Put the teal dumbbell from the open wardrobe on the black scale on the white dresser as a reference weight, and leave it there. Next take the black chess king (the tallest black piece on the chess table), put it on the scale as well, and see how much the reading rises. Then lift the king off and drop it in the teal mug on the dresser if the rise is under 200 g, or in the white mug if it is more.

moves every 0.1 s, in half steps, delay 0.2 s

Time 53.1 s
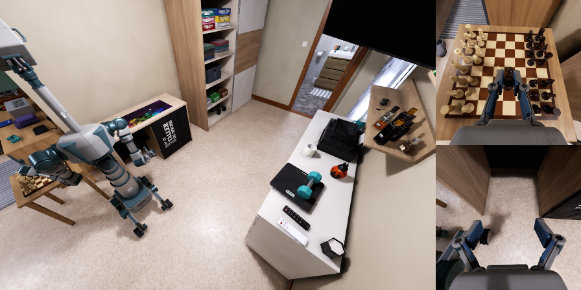C545 R285837535439568540555500584096e328753450 L103762435440564548563500578018e208756405

L518402488
L518402488
L520400488e454480506
L520404488e450476504
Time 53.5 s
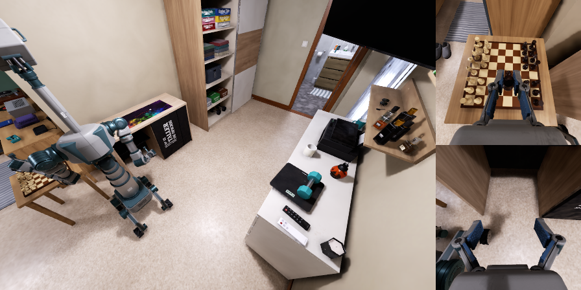C545 R285837535439568540555500584096e328753450 L106744433440564548562500578018e204754407

L518410488500500500500e450474508
L516422490e454474510
L512436492e460476508
L508454494500500500500e472480506
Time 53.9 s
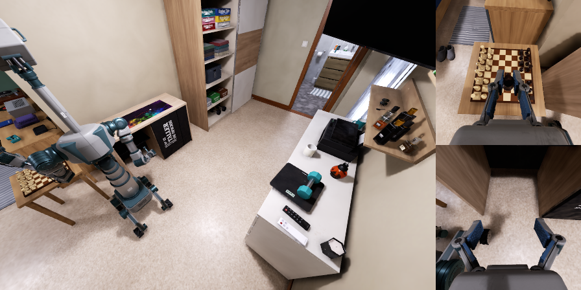C545 R285837535439568540555500584096e328753450 L110724431440564548562500578018e194750408

L506468496e482486504
L506482498
L504492498
hold
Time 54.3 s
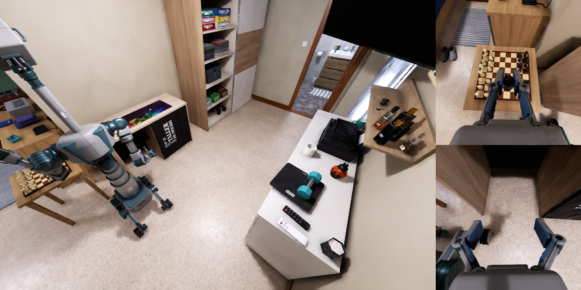C545 R285837535439568540555500584096e328753450 L112714430440564547562500579018e187745409

hold
hold
B500499497
B499496492
B498493485
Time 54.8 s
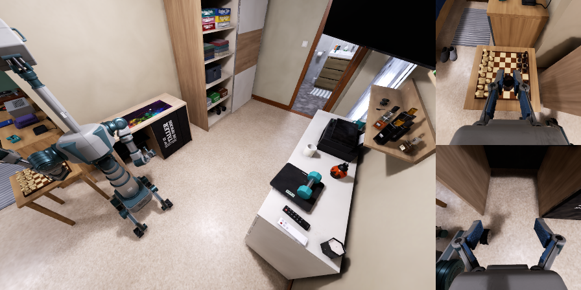C545 R285837535439568540555500584096e328753450 L112714430440564548562500578018e187745409

B497490478
B496487471
B496484465
B495482459
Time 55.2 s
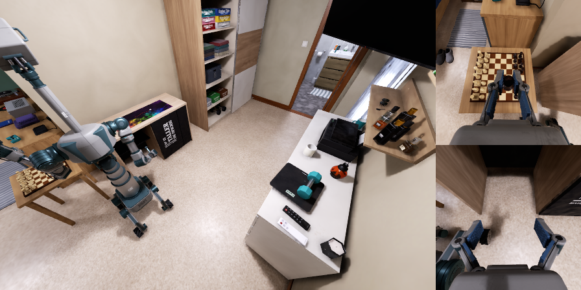C545 R292837536441568543558500581096e331753449 L114714438442564550565500576018e189745415

B494480454
B493478448
B492475443
B491473439
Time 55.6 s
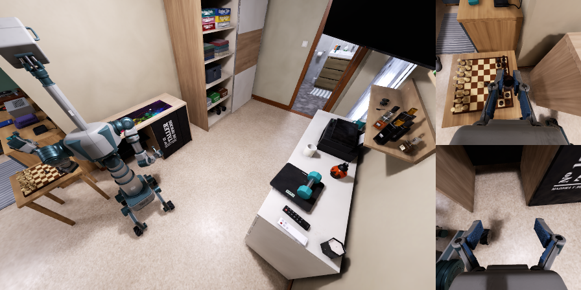C545 R315837538447568551569500572096e343753446 L125714467450564558575500566018e197745436

B491471434
B490470430
B490469428
L502496498 B489467424
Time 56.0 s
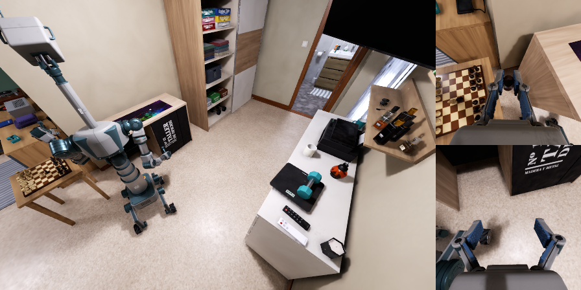C545 R347837536458568560582500558096e357753440 L147714502462564566587500550018e212745458

B489465421
B488464418
B488464418
B488464417
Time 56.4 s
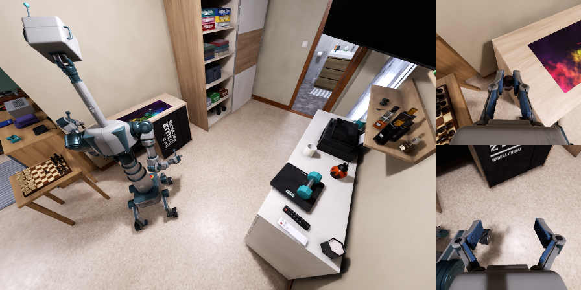C545 R379837526471568567592500540096e368753432 L176714534476564573595500531018e228745476

B488464416
B487464416
B487464416
B488465418
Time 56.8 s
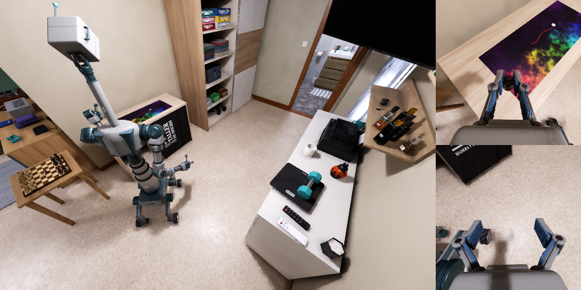C545 R415837506489568572599500515096e381753417 L221714565495564576600500506018e256745495

B488465420
B489465421
B489466423
B489468427
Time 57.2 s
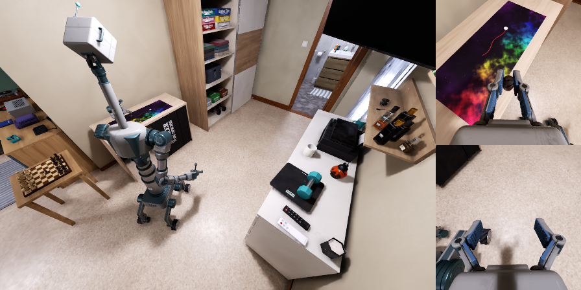C545 R445837477507568573599500490096e389753400 L272714583514564575598500481018e288745506

B490470430
B491472433
B491473438
B492475443
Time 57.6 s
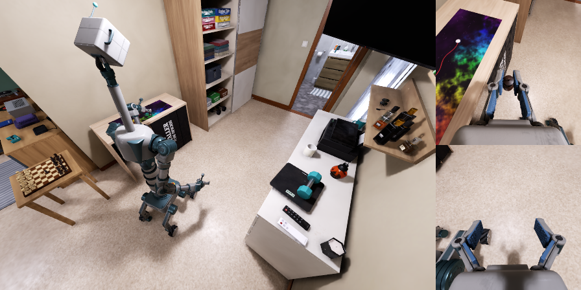C545 R465838446523568569595500468096e393753383 L320713588531564570591500460018e319745510

B493477448
B494479453
B495482459
B495485464
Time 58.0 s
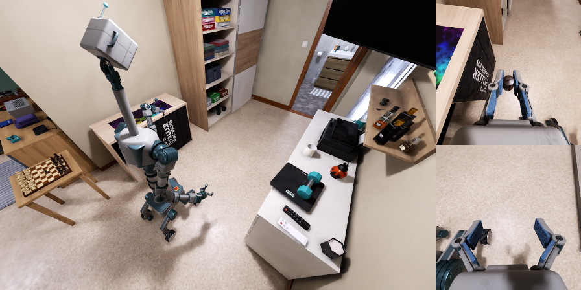C545 R475838419535568564587500452096e394753370 L358713584543564564583500444018e343745507

B496487470
B497490477
B498493484
B499496490
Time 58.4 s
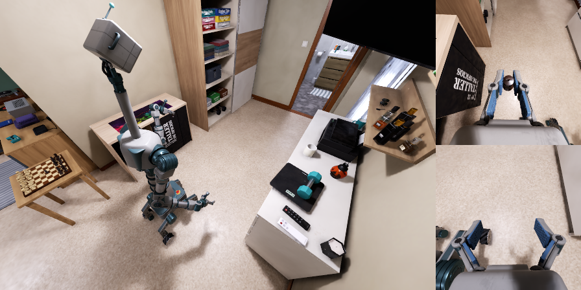C545 R479838401542568560581500442096e393753361 L381713578550564559576500435018e358745504

hold
B502500496
B504501491
B506502484
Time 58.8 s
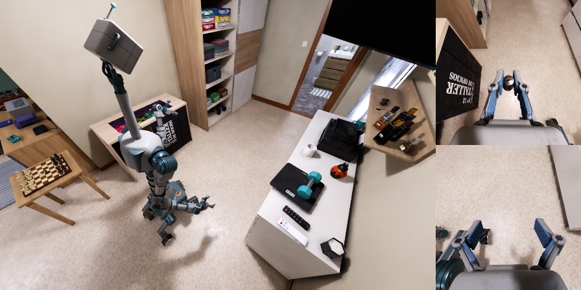C545 R480838395544568558579500439096e392753359 L388713576552564557574500432018e362745502

B509503478
B512503471
B515503465
B517504459
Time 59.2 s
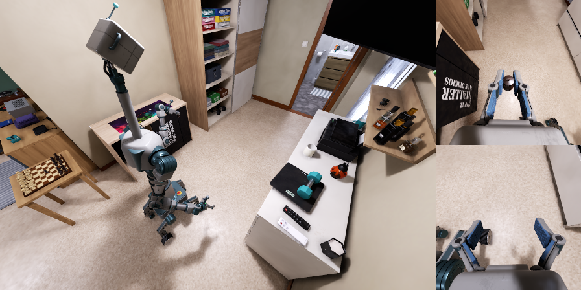C545 R480837393547568556577500436096e391753361 L396713578554564554571500429018e367745505

B519505453
B521505448
B523505444
B525506438
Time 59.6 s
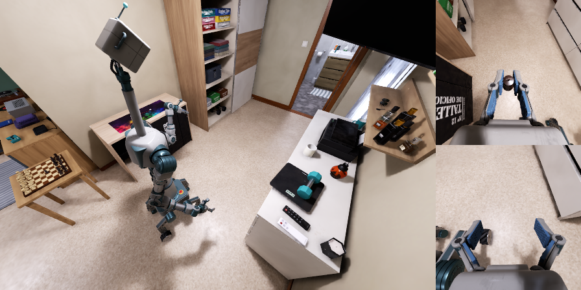C545 R481837386554568550568500427096e388753365 L421714580561564547561500421018e383745511

B527506434
B529506431
B531507426
B531507423
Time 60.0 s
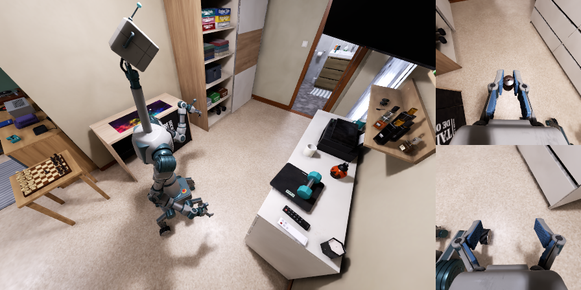C545 R480837376562568539553500415096e385753372 L457714578568564535546500411018e407745517

B532507421
B534507419
B534507417
B534507417
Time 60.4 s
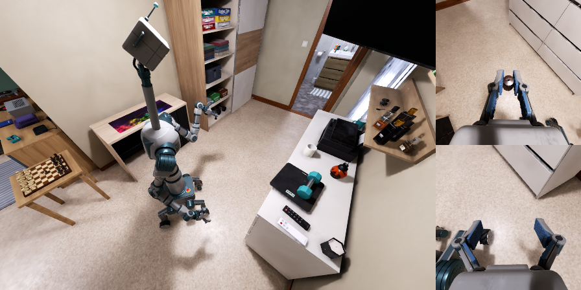C545 R476837362570568521529500404096e384753385 L506714563575564516521500402018e447745517

B535507416
B535507416
B534507416
B533507418
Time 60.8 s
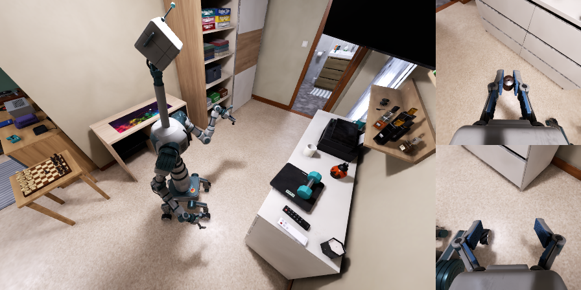C545 R469837350573568503504500400096e386753396 L549714537577564496495500400018e480745508

B533507419
B533507421
B532506424
B530506426
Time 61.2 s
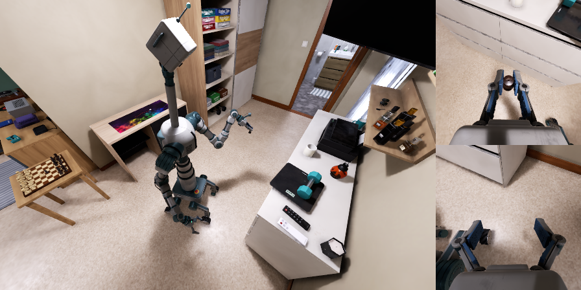C545 R461837342572568487482500402096e388753403 L580714506574564480473500404018e502745495

B529506429
B527506433
B525506438
B524506443
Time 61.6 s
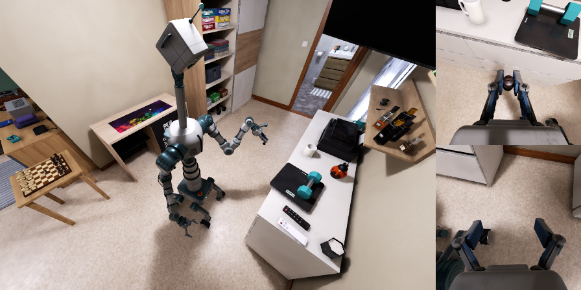C545 R450837335567568471460500408096e394753411 L603714469568564464452500412018e525745475

B522505447
B519504453
B517504458
B515504464
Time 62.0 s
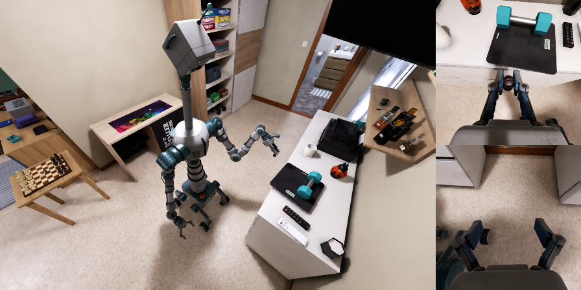C545 R442837332561568460445500417096e399753417 L616714436560564452438500422018e540745456

B512503471
B509502477
B507502483
B504501489
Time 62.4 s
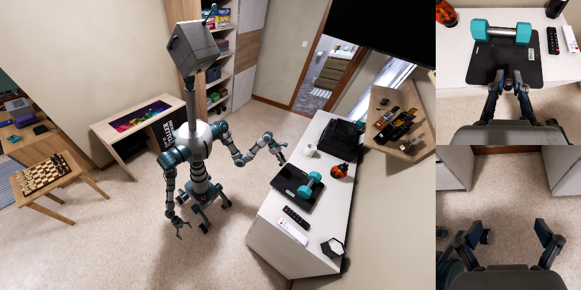C545 R435837330556568452435500424096e404753420 L621714412554564445429500430018e548745441

hold
hold
hold
hold
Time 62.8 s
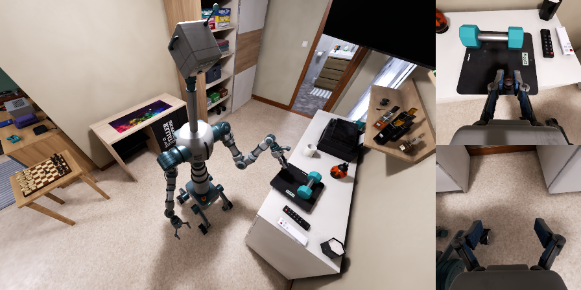C545 R433837330554568451433500426096e404753420 L621714407552564444427500432018e549745439

hold
L510506494
L522518486
L534530478
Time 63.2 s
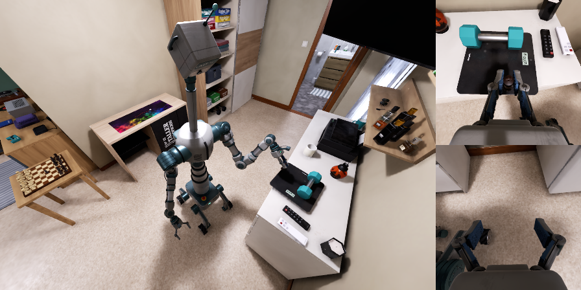C545 R433837330554568451433500426096e404753420 L621714407552564444427500432018e549745439

L542536472500498500500
L548540468
L548540470
L536540478500498498500e498504506
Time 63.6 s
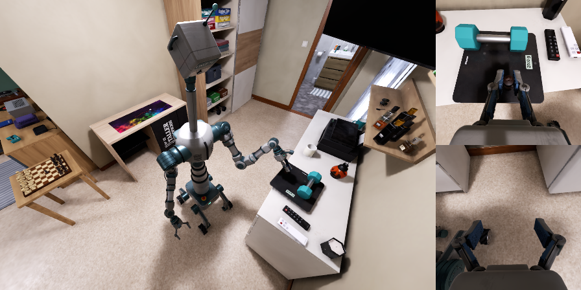C545 R433837330554568451433500426096e404753420 L628720403552565444427500432018e549745438

L524540484
L510538492
L502532498
L498524502
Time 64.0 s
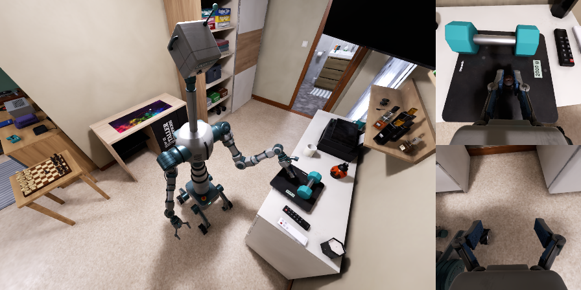C545 R433837330554568451433500426096e404753420 L637730397552565445427500431018e549746439

L498516502
L498508502
hold
hold
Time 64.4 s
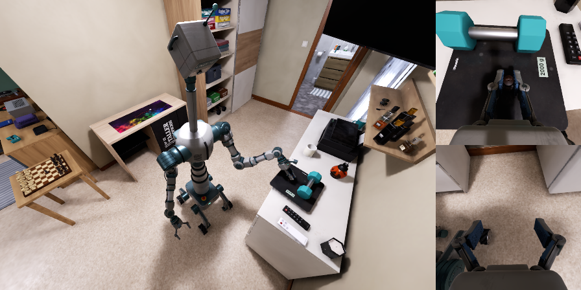C545 R433837330554568451433500426096e404753420 L638737397553564445427500431018e546748440

L498498500500500500530
hold
hold
hold
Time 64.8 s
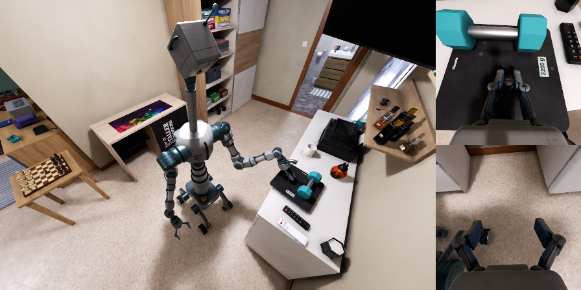C545 R433837330554568451433500426096e404753420 L638737397553564444427500431027e545748440

hold
hold
L494492506
L488484512
L484478516
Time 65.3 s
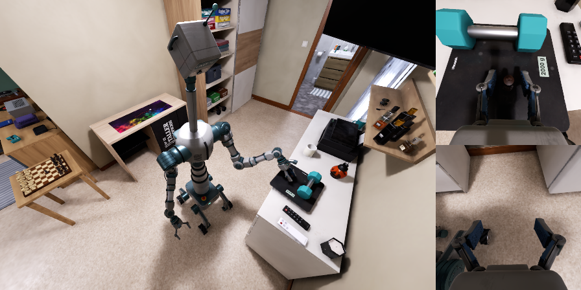C545 R433837330554568451433500426096e404753420 L638737397553564445427500431048e545748440

L482476518
L484478518
L488482514
L492488508
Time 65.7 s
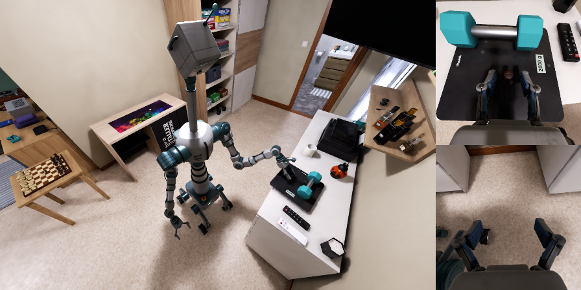C545 R433837330554568451433500426096e404753420 L635734400553564445428500431048e545748440

hold
hold
L498496500
hold
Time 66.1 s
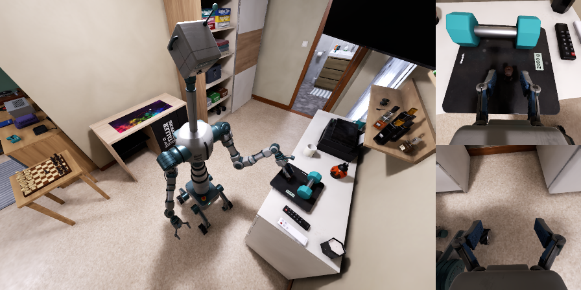C545 R433837330554568451433500426096e404753420 L633732402553564445427500431048e545748441

hold
hold
L498496498
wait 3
L504504494
L510512488
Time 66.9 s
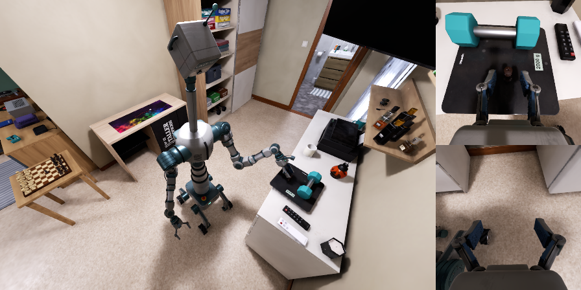C545 R433837330554568451433500426096e404753420 L633731402553564445427500431048e545748440

L512516484
L514516484e502500502
L512514488
L508510492
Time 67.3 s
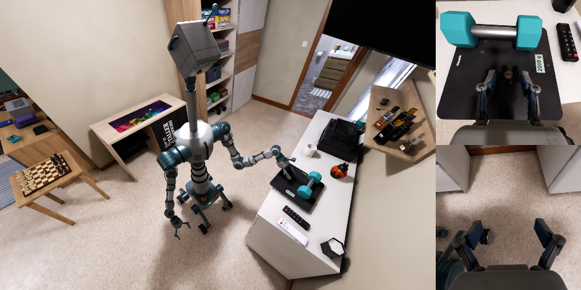C545 R433837330554568451433500426096e404753420 L635734399553564444427500431048e545748440

L502504494
hold
hold
L498496502500500500460
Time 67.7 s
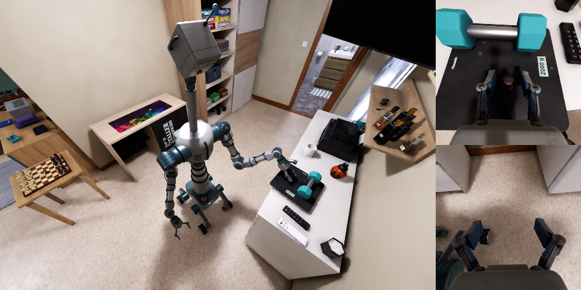C545 R433837330554568451433500426096e404753420 L637737397553564444427500431048e545748440

L498496502500500500460
L498496502500500500460
L498496500500500500470
hold
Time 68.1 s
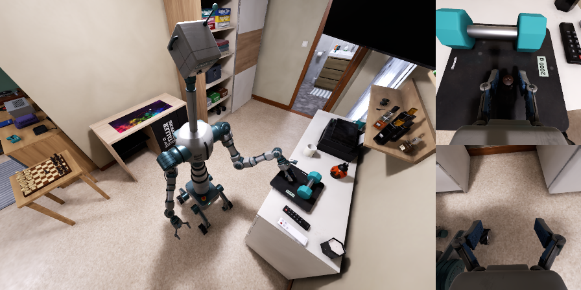C545 R433837330554568451433500426096e404753420 L637737397553564445427500431030e545748440

hold
hold
hold
L498480504
L496462506
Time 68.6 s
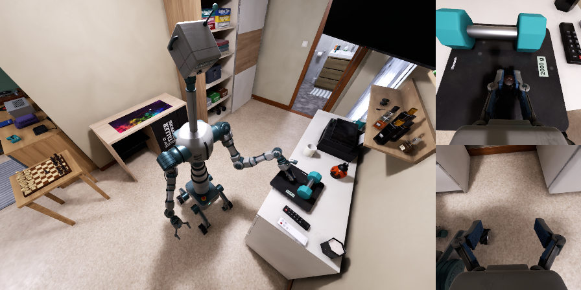C545 R433837330554568451433500426096e404753420 L637737397553564445427500431018e545748440

L492444506
L490432506
L488424506e532476490
L488420502498500498500
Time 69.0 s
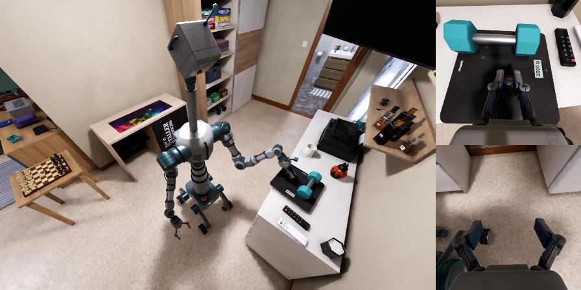C545 R433837330554568451433500426096e404753420 L636727398553564445428500431018e549745437

L484416498496500498500
L482410494496502496500
L480410492496502496500
L480416490494500496500e528464478
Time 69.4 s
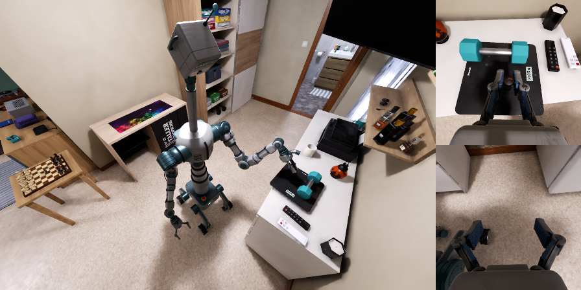C545 R433837330554568451433500426096e404753420 L634711398554562443428500431018e554740435

L482428490494500496500e520470480
L484442492496502496500e510470470
L488458494e502474468
L492472496498500498500e498482474
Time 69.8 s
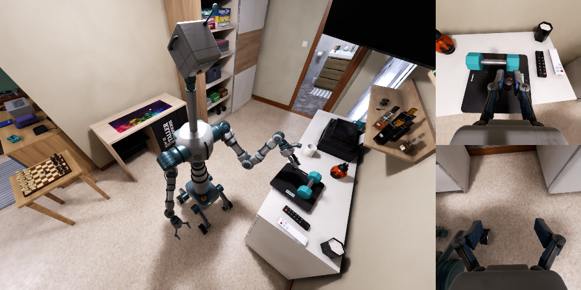C545 R433837330554568451433500426096e404753420 L630695395555559441427500431018e560732430

L496484498e496492486
L498492500
hold
hold
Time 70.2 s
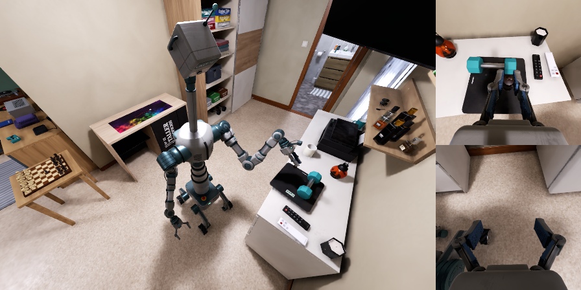C545 R433837330554568451433500426096e404753420 L629690394556557440427500432018e560728424

B500501500
B501504500
B501508500
B501513501
B501518502
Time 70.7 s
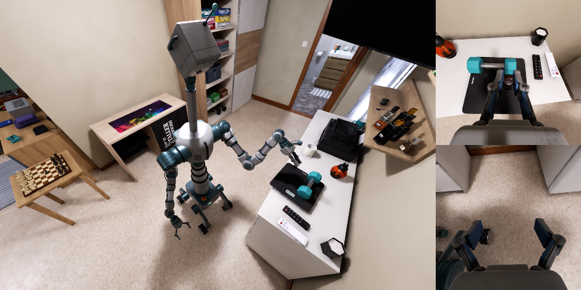C545 R434838330554568451433500426096e405753421 L629690394556557440427500432018e561728425

B502522502
B502526502
B503530502
B503534503
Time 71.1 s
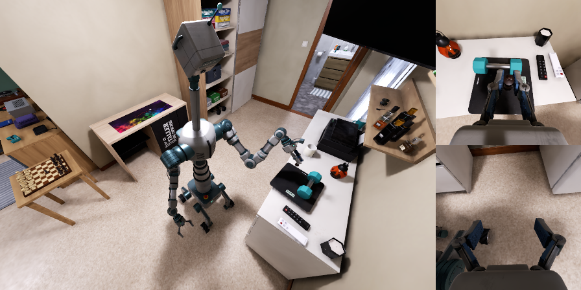C545 R441838335555568451433500425096e413753427 L636690401556557441427500431018e569728432

B503537503
B504541503
B504545504
B504548504
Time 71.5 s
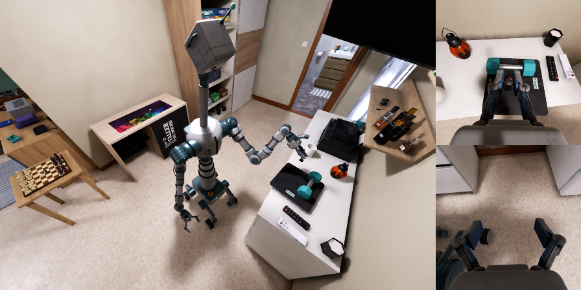C545 R452838343555568452434500425096e422753434 L647690410557558441428500431018e578728440

B505552504
B505555505
B505558505
B505561505
